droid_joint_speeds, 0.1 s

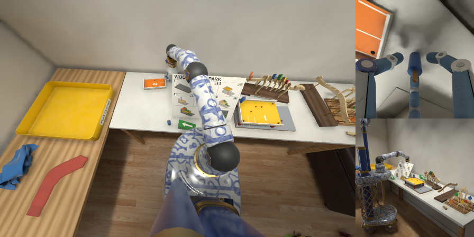R joints -16 75 15 41 -16 65 112, 655 237 38, 0 0 -100, 9 -100 0, 46, tips 0 -31 146, 27 16 147, -27 15 147. Torso joints 525. Base. Camera -1 155 785, 40 3 -92, 7 -100 0

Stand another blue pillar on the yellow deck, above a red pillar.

[0.00, 0.00, 0.00, 0.00, 0.00, 0.00, 0.00, 0.73, 0.000, 0.040, 0.000, -0.041, -0.020, 0.000, 0.035, -0.021, 0.000, 0.000, 0.000, 0.000, 0.00]
